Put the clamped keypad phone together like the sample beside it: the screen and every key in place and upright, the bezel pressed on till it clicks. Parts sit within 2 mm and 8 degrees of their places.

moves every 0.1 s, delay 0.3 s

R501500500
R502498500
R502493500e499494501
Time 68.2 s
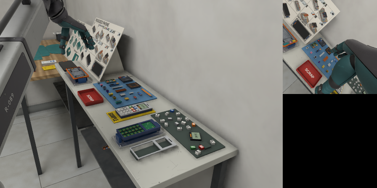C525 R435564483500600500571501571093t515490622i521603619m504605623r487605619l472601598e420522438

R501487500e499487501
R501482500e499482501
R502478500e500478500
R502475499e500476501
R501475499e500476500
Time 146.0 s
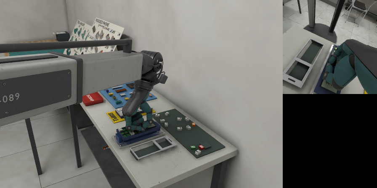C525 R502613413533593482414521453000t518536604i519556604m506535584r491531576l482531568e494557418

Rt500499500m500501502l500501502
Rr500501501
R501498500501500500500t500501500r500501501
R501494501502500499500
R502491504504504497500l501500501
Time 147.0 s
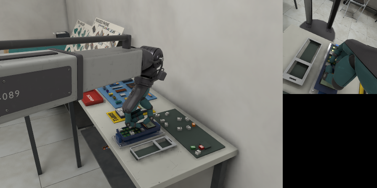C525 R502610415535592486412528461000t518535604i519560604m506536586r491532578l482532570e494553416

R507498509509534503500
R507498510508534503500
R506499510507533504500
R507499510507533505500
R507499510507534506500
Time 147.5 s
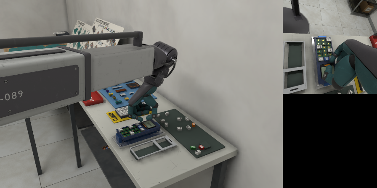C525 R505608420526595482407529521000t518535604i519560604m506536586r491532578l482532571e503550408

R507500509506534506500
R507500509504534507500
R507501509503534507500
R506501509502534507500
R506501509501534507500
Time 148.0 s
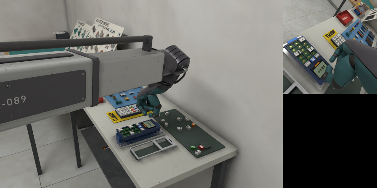C525 R507608426504598482437516576000t518535604i519560604m506536586r491532578l482532571e508551398

R507502509500534507500
R507502509498535508500
R506501509497535507500
R505502509498534504500
R504502509499534501500
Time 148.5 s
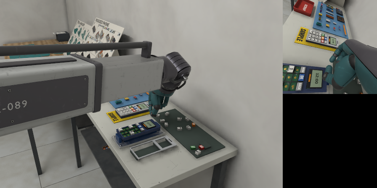C525 R510608432480597489495510599000t518535604i519560604m506536586r491532578l482532571e507553392

R504502509500535500500
R504502508500535499500
R504503508500535498500
R503504509500535498500
R503505509500535498500
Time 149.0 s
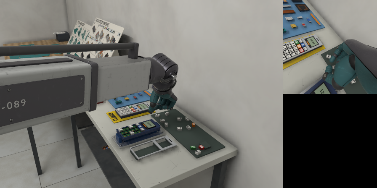C525 R512609437469595503557516581000t518535604i519560604m506536586r491532578l482532571e498554392

R503505508500534498500
R503506507500534499500
R502508507499533499500
R502509506499531499500
R502509504499526499500
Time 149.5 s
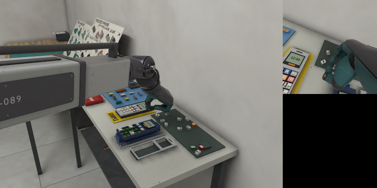C525 R514611442479595521595514528000t518535604i519560604m506536586r491532578l482532571e485556400

R501510503499519499500
R501509501499511499500
R500505500499504500500
R501501500
hold
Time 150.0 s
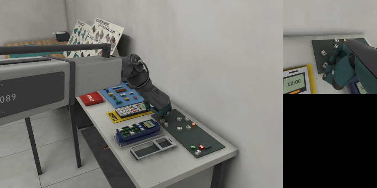C525 R515616445493596528596514476000t518535604i519560604m506536586r491532578l482532571e479560413

hold
hold
R501503503500501500500t500498500i500502500
R502507506t500495502i499505501
R502508505t500495500i499505501
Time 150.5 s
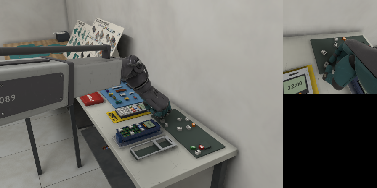C525 R515617446495596527595513473000t518535604i519560604m506536586r491532578l482532571e479561415

R502506501t500496500
hold
R501501500
hold
hold
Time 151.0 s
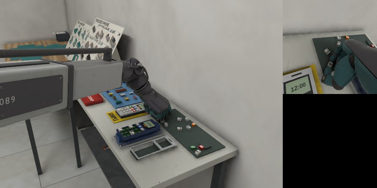C525 R516620447495596527595513472006t518530604i518565605m506536587r491532578l482532571e479564417

Rt499502500i500498500
Rt500505500i501495499
Rt500505500
hold
Rt500502500
Rt500500498i500497498
Rt501508495i502489494m500499497r500499496l501500497
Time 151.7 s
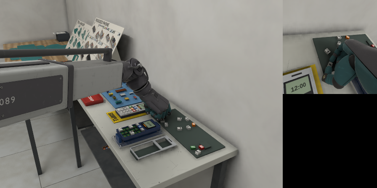C525 R516621448495596527595513472000t518533604i519561604m506536586r491532578l482532571e479564417

Rt502513492i503485490m500498496l502499496
Rt501509495i502491495m500498496r500499496
Rt500510495m500498496r500499496l502500496
R501500500t500508495i501493497m501498496r500499496l501499496
R501497499t499507496i500494498m501499496r500499496
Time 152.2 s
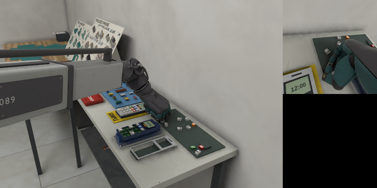C525 R516621448495596527595513472000t518534604i519558603m506535584r491531576l482531567e479564417

R500492498500502500500t499505496i500495498m501499496r500499496l501499496
R497483494498507501500t499504497i500496499m500499496r500499496l501500496
R492476487497512502500t500502497i501497499m500499496r500499496
R483478475496516503500i501498499r500500496l500501499
R475483465496518504500t499501498i500498499m500501499r500501498l500501502
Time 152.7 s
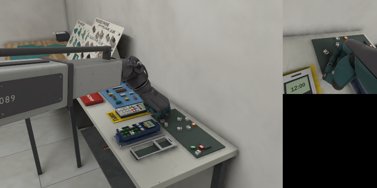C525 R515618447495596527594513469000t518535605i519559604m507533578r492529571l483530562e479562417

R472489459496518504500t499500498i500499499m500501503r500501501l500501504
R472494458496518504500i500499500m499502505r500501503l500501505
R472497458496518505500t500500499m499502506r500500503l500500505
R472500458496518506500t500502498i500498499r500500502l500500504
R473502460496518506500t500503498i500496498m500500499r500500499l501500501
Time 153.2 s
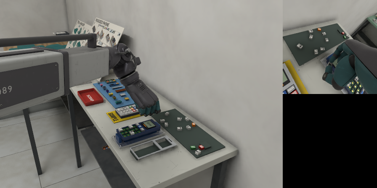C525 R503608430498598522579515441000t518534604i519559604m507533576r492530569l483531561e470552411

R477504465497517506500t500504498m500499496r500499496l501500498
R484507475497515505500i501495498l501500497
R491508485498512504500t500503498i501496498m500499496r500499496l501500497
R496506493498507503500t500502498i501497499r500500497
Ri500498499m501500500l500500501
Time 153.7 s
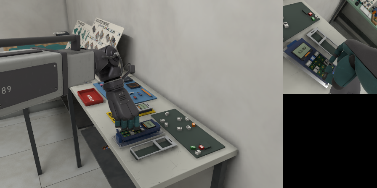C525 R489609409495598518554518418000t518535604i519559604m506534578r492530571l483531563e463551399

Rt500501498i500499500m500500502r499501501l500500503
Rm500501504r499501502l500500504
Rt499500499m500501505r499501503l500501505
R501501499498500497500m500501505r500500503
R500503498496500495500m500501504r500500503l500501504
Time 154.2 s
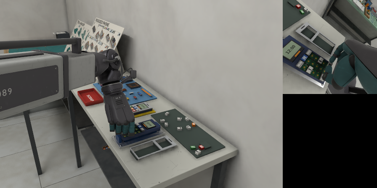C525 R487611406494598516546517413000t518535604i519559604m507533577r492530569l483531562e463552398

R500504499497499497500t500501499i500498499r500500501
R501504500l501500501
R501504500t500502498m500500499r500500498
R501504500
R502503501
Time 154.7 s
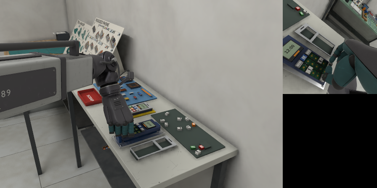C525 R487612405499599513547512413000t517534604i519559604m507534582r492530574l482532566e461554399

R502502502
hold
Rt500501499m500500499r500500498l501500500
Rt500502499i500496499m500499498r500500497l501500499
Rm500499497r500499496l501500498
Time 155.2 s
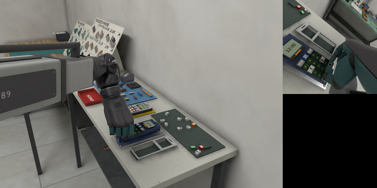C525 R487614406499599512547512413000t517535604i519560604m507534581r492530574l483531566e461556400

Ri500497499m500499498r500499497
Rt500500499i500499499m500500501r500500501l500500501
Ri500501500m500501502
Rt500499500i500501500
Rt500498500i500501500
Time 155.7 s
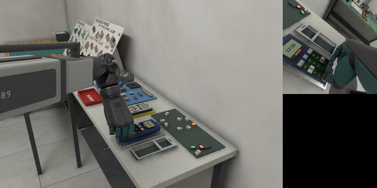C525 R487614406499599513547512413000t518535604i519559604m507534579r492530571l483531563e461556400

Ri500502500
Rt500497500i499503501
Rt500499500
R502499500
R503496499
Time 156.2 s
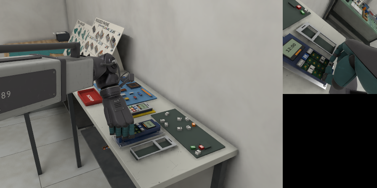C525 R487614406499599513547512413000t517533604i519561604m507535581r492530573l482531565e461556400

R507493498
R518491497501500498500m500501502r500501502l500501502
R531491496502500497500m499501503r500501503
R545493494502500496500l500501502
R555496492502499496500m499501503r499500502l500501502
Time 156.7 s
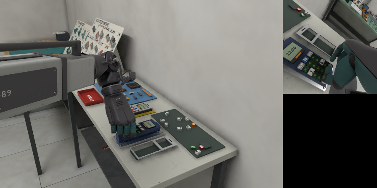C525 R490612405499599513547512413002t518532604i518563605m507535581r492530573l482531565e462554400

R559498491502499496500r499500502l500501504
R559501491503499496500m500501502
R559504491503499496500m500501502l500500502
R558506492503500495500l500500501
R551510493503500495500
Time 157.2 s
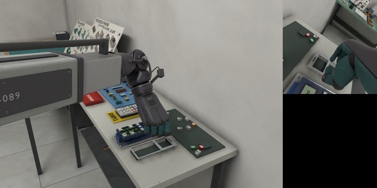C525 R517609402505598517549512414003t518532604i518564605m506536585r491531578l482532569e481552396

R541513494502499496500m500500501
R526515496502499496500
R513514498503500495500
R504509499
hold
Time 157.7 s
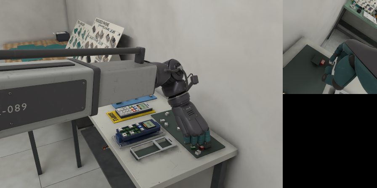C525 R544614399511597522551513415003t518532604i518564605m506536587r491531579l482532570e503557392

hold
R501500500
R502501500t500498500i500501499
R504504502i500502500
R506507504500501500500t500498500
R505508503
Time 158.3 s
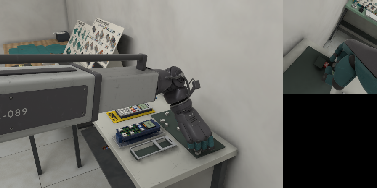C525 R546617399515596524551514415003t518532604i518564605m506536587r491531579l482532570e504561391

R502507500
R501504499
hold
hold
Rt500503500i500497499
